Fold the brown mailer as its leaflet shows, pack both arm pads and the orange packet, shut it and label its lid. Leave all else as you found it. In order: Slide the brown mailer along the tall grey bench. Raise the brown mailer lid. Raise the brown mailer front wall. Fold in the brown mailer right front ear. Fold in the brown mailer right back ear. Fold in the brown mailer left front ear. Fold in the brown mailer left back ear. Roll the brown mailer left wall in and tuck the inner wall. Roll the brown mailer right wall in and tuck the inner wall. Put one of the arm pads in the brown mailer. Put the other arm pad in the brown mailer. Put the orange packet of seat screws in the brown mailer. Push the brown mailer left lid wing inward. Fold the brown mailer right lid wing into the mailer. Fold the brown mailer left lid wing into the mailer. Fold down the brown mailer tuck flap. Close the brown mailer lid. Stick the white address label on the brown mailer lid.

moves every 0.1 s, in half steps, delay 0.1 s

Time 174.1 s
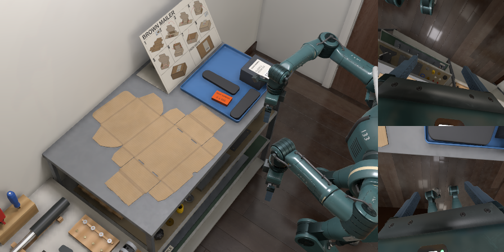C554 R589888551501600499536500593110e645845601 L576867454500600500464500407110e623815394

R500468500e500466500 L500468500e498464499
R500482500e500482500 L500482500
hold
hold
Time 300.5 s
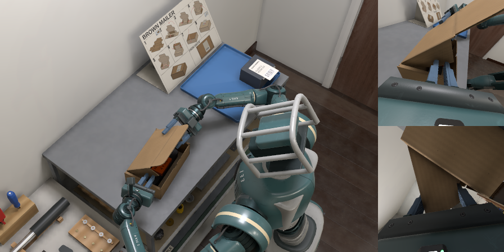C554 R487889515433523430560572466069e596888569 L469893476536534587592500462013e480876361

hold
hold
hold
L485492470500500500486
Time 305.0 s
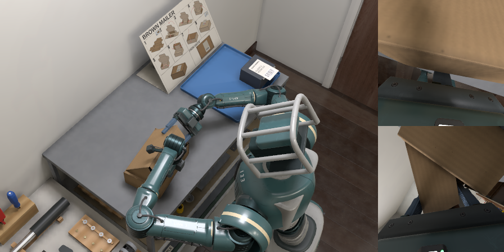C554 R487889515434523429561572467077e596888569 L487900483491600504547500588000e465848410

R517496524509490492500
R517496524517482488500
R516496521525472485500
R515496520532466482500
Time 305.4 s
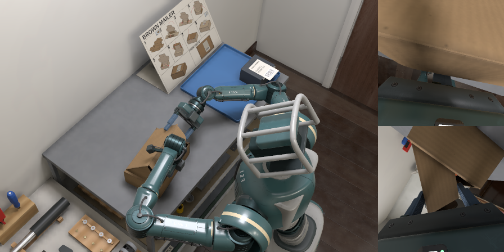C554 R491888519442534425568570479077e596885571 L487900483491600505547500588000e465848411

R513498516537462483500
R511500514537464489500
R512506510535470495500
R513514506533476504500
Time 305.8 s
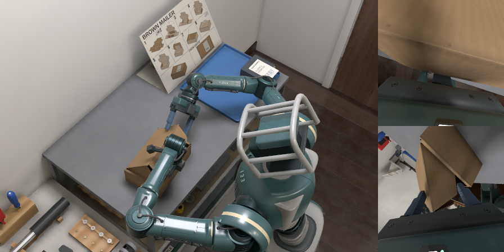C554 R493887523465557425575565515077e584878573 L487900483492600505548500588000e465848411

R513528500527486514500
R512540494522492520500
R513550493521496522500
R512546494521496525500
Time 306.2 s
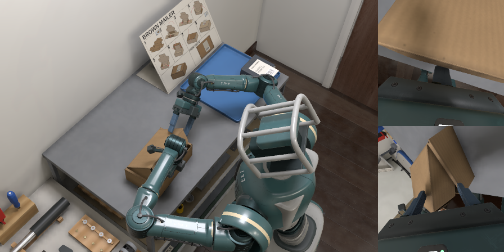C554 R495891523464565434565569532077e585876573 L487900482491600504548500588000e465848410

R511544496520498526500
R508536496516498521500
R504518498510498513500
hold
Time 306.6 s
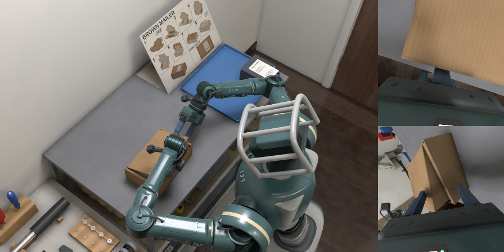C554 R497898522453566441552575541077e593878574 L487900483492600504547500588000e465848410

R500502500
hold
L500506497
L503496493
L504478488
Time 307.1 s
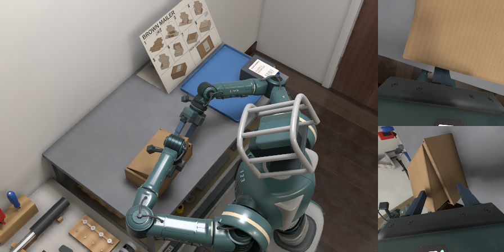C554 R497898522452566441551575542076e594878574 L487900482492600504547500588000e465848410

L505454484
R500506500503502503500 L502442481502504501500
R504514498507504508500 L494446485506516505500
R508524496510506516500 L483460489512530507500
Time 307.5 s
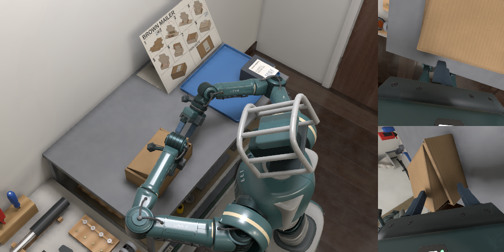C554 R497898522451565442551575542077e594878574 L488891479491599505549500587000e465844408

R511528493512506517500 L472474493517546511500
R511526493513506519500 L466484498521554515500
R509524492512506520500 L464490499523558516500
R508524493511506519500 L466490501523560516500e504516431
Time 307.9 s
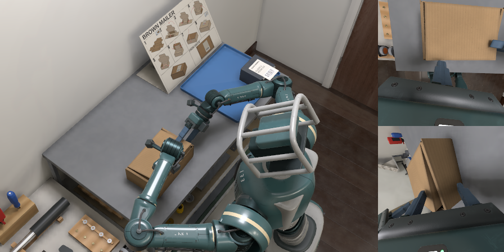C554 R499903521440563450543578546077e601878574 L482886478487597522575495566000e465844398

R507522495510504516500 L466490501523560516500e508516432
R504518498510502513500e516496500 L465490502524560515500
R500516500507500511500 L465492505526560513500
R499512502508500509500 L464496512525560510500
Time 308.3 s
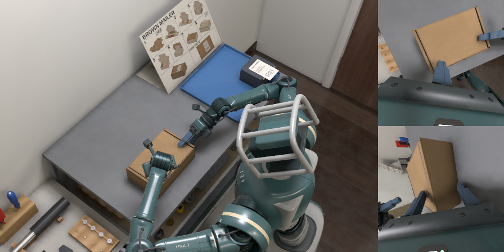C554 R500907520432558456535579550076e607879573 L475884478492590543596496527000e466848384

R499514502507500508500 L461502523523560506500
R499514502505500507500 L459506531523560500500
L455510536523560498500
L456514539524562496500
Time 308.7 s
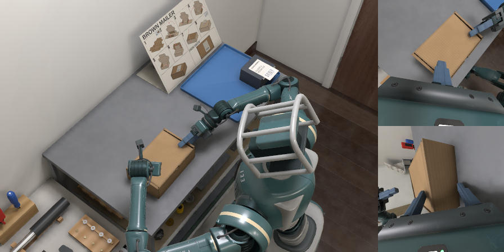C554 R500908520427554458529580553078e609879573 L467884483512581558599497484000e468855378

L457514537524562496500
L464510532521554496500
L478504518511530499500
hold
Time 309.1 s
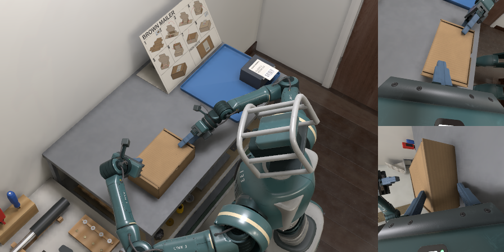C554 R500908520427554458529580552078e609879573 L458887490539570560584499446000e466862389

L500500500
hold
L500502500500500500500
R502512501504500495460
R502502501504500495460
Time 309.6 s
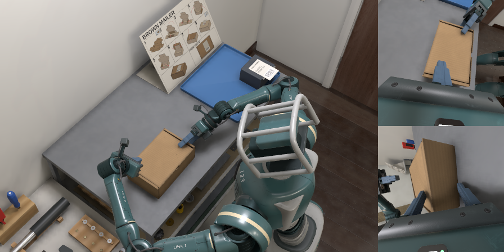C554 R500908520427554458529580552078e609879573 L458887490539570559584500445000e466863390

R503488503504500495460
R512470517504500495460 L499500502
R519450531502504494490
R526436554496524489475
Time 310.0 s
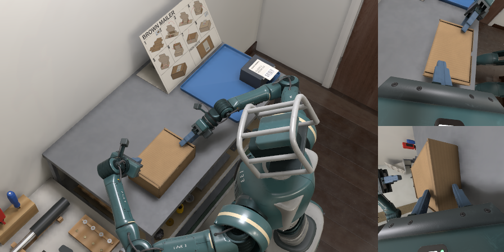C554 R501904521428555458530579553049e610877573 L458887490539570559584500445000e466863390

R531436579488550483500
R536440596485568477500
R536444601483574476500
R542448601483572476500
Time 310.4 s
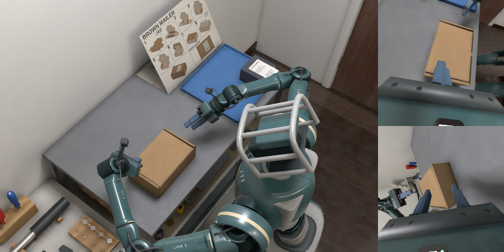C554 R507892536425562477553577535051e619865574 L458886490539570559584500445000e466863390

R549450599483570476500
R567462593486556479500
R586474585491538482500
R604486579496522486500
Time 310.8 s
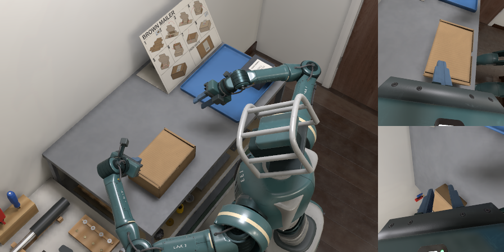C554 R517882556432573505573568497031e626855573 L458887490539570559584500445000e466863390

R613490573498514490500e609396416
R617494572498512490500e597418409
R616494573499512492500
R615498570499512492500
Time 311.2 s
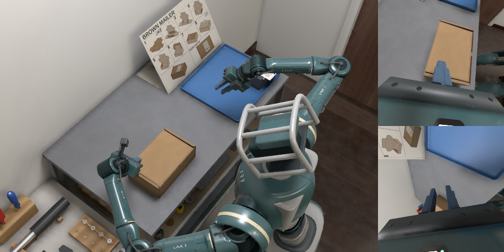C554 R540879572439579511577562485024e648835557 L458886490539570559584500445000e466863390

R612502568497514495500
R606508563496516499500
R603514557493518502500
R601518556493518505500
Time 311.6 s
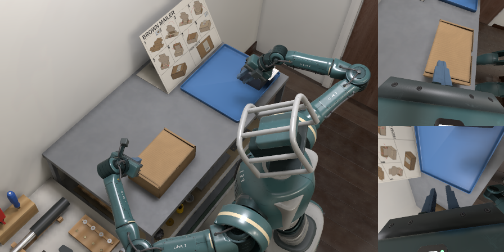C554 R563879586443581515577559476024e660830541 L458887490539570559584500445000e466863390

R600520555493518505500
R598522554493520505500
R600522555493520505500
R600520555495520506500
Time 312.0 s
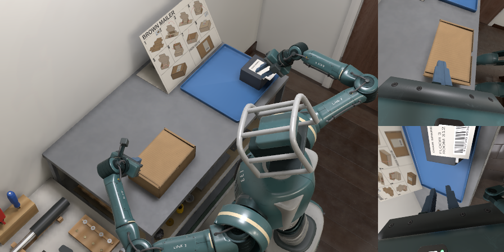C554 R584883598442579519570561463024e666833532 L458887490539570559584500445000e466863390

R595520554495520506500
R568514537495514503500
R529506515
hold
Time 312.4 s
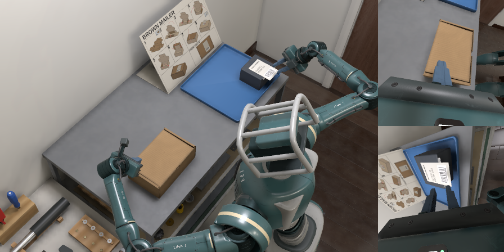C554 R603887608441577524562562452024e669837528 L458886490539570559584500445000e466863390

hold
hold
hold
R501520498507500508500
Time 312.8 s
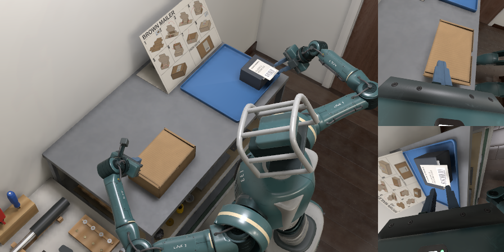C554 R603887609442578523562561451024e668837528 L458887490539570559584500445000e466863390

R504540498511502514500
R507550498513502519500
R503546500515502517500
R492538507511500514500
